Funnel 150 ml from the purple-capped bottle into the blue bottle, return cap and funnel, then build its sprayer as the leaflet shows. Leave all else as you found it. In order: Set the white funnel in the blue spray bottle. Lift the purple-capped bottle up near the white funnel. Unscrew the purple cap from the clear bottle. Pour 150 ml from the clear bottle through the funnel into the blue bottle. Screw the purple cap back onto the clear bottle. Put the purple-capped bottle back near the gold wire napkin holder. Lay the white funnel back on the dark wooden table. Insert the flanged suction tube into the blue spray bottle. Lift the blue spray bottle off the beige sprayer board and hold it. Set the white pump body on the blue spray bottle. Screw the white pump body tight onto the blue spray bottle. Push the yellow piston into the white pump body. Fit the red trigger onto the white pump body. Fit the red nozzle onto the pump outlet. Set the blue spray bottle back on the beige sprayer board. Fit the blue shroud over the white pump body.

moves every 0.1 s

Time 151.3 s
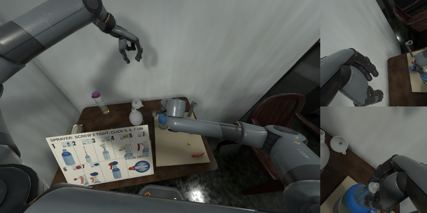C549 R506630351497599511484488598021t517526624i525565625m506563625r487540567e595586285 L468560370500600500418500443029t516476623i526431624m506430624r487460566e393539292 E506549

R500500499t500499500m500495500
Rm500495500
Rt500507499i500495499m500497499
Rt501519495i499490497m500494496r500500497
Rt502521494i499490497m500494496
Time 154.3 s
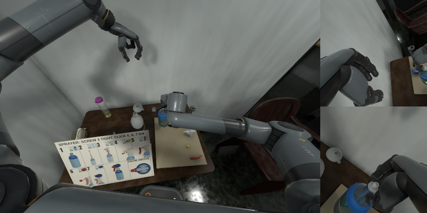C549 R506622351497599511484488598015t516530623i525564625m506558624r486543556e596584286 L468558370500600500418500443029t516476623i526431624m506430624r487460566e394538292 E506549

R500480499e500480500 L500481500e500480500
R500481499e500480500 L500481500e500481500
R500481500e500481500 L500481499e500481500
R500480500e500481500 L500481499e500481500
R500480499t505529489m500491496e500481500 L500480499e500481500
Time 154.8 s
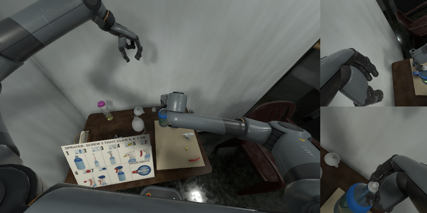C549 R506622351497599511484488598015t517530623i525564625m506558624r486543556e596584286 L468558370500600500418500443029t516476623i526431624m506430624r487460566e394538292 E506549

R500481499e500481500 L500481500e500481500
R500484500e500482499 L500485500e499482500
R500490500e500486499 L500490499e499485499
hold
L500500500
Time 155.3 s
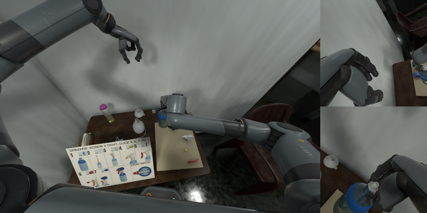C549 R506624351497599511484488598015t517530623i525565625m506559624r486543556e596583286 L468560370500600500418500443029t516476623i526431624m506430624r487460566e393538292 E506549

hold
hold
hold
B500500496
B500500484
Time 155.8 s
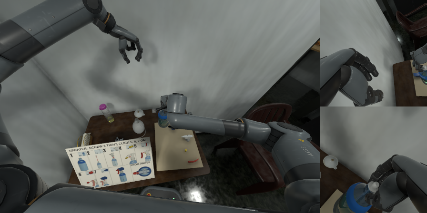C549 R506624351497599511484488598015t517530623i525565625m506559624r486543556e596583287 L468560370501600500418500443029t516476623i526431624m506430624r487460566e393538291 E506549

B500500465
R503499500 L503499500 B500500448
B500500439
L505499500 B500500438
B500500444
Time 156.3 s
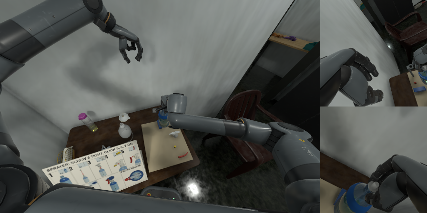C549 R506624351497599511484488598015t517530623i525565625m506559624r486543556e594583288 L468560370500600500418500443029t516476623i526431624m506430624r487460566e391538289 E506549

Rt505528489i498481493 B500500457
B500500476
R496499499 L496500499
L496500499
hold
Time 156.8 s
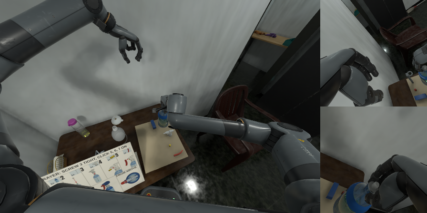C549 R506624351497599511484488598015t517530623i525565625m506558624r486543556e596583286 L468560370500600500418500443029t516476623i526431624m506430624r487460566e394538292 E506549

R500499500
hold
hold
L500500500
L499500500
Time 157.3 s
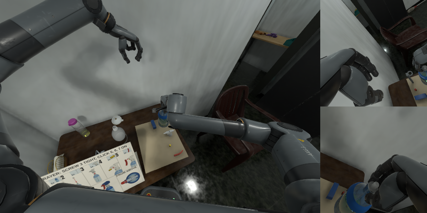C549 R506624351497599511484488598015t517530623i525565625m506558624r486543556e596583286 L468560370500600500418500443029t516476623i526431624m506430624r487460566e393538291 E506549

hold
hold
hold
hold
hold
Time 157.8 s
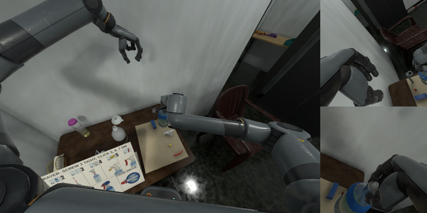C549 R506624351497599511484488598015t517530623i525565625m506558624r486543556e596583286 L468560370500600500418500443029t516476623i526431624m506430624r487460566e393538291 E506549

hold
hold
hold
hold
hold
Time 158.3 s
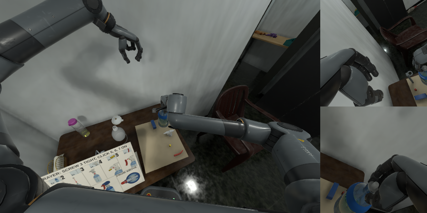C549 R506624351497599511484488598014t517530623i525565625m506558624r486543556e596583286 L468560370500600500418500443029t516476623i526431624m506430624r487460566e393538291 E506549

hold
Rt504528489i498480493m500492497
hold
hold
hold
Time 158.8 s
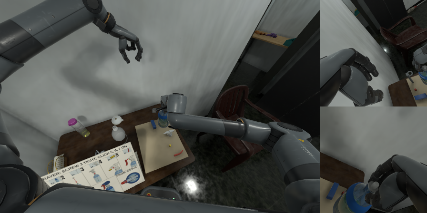C549 R506624351497599511484488598015t517530623i525565625m506558624r486543556e596583286 L468560370500600500418500443029t516476623i526431624m506430624r487460566e393538291 E506549

hold
hold
hold
hold
hold
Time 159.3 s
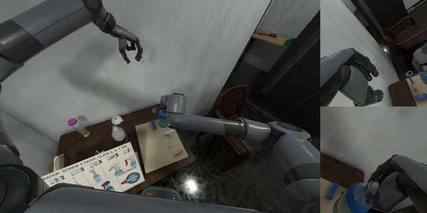C549 R506624351497599511484488598015t517530623i525565625m506558624r486543556e596583286 L468560370500600500418500443029t516476623i526431624m506430624r487460566e393538291 E506549

hold
hold
hold
hold
hold
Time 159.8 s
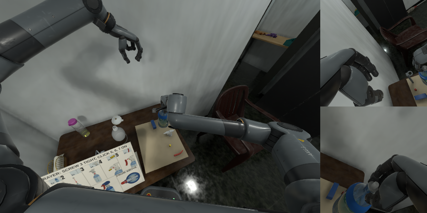C549 R506624351497599511484488598015t517530623i525565625m506558624r486543556e596583286 L468560370500600500418500443029t516476623i526431624m506430624r487460566e393538291 E506549

hold
hold
hold
hold
Li500499500
